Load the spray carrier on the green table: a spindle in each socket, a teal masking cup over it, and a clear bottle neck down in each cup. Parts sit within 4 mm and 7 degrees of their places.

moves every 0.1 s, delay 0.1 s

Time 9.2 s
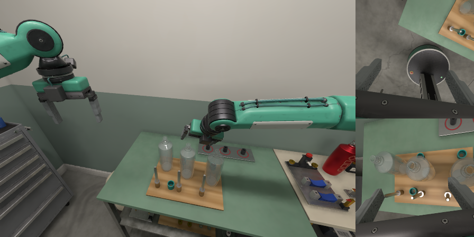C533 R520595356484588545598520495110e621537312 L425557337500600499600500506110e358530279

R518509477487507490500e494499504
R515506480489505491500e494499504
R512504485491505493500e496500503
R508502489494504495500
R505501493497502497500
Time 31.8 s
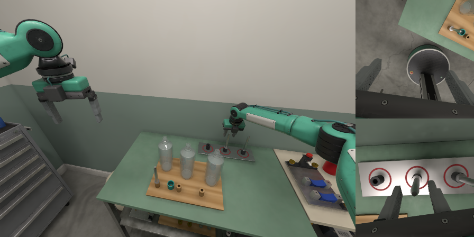C533 R579636417502597524600500493044e615563319 L425557336500600499600500506110e357530279

R481455489e501476498
R471460483
R464467478500500500500
R458475476
R455480474
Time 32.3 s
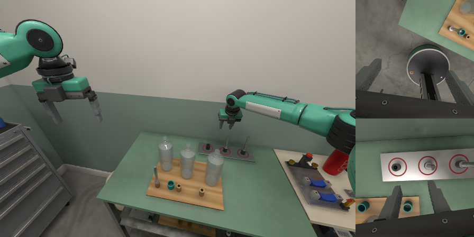C533 R566617410502597525600499493044e617552318 L425557337500600499600500506110e358530279

R454485474e488489506
R453488474e486490507
R452488474e482490509
R451488475500500501500e480491510
R452488476e478490510
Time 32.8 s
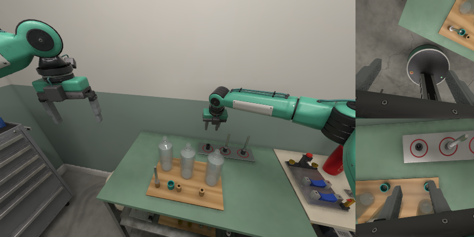C533 R542610397502597525600499493044e612546320 L425557337500600499600500506110e358530279

R452488476
R452490476
R452492475
R452498473
R454504473e469498511
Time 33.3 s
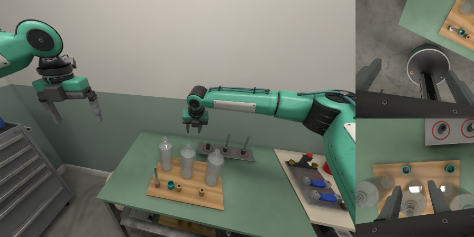C533 R517605384502597525600500493044e600542325 L425557337500600499600500506110e358530279

R455510472e469500510
R457514471e467503510
R459518470e469507509
R460520471e467510509
R461523471e466512508
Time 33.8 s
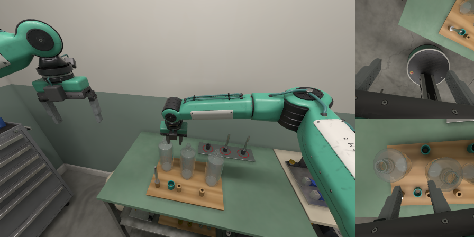C533 R494612370502597526600500493044e584542330 L425557337500600499600500506110e358530279

R463525471e465514507
R468524473e470513505
R473522477
R481517483
R489512489
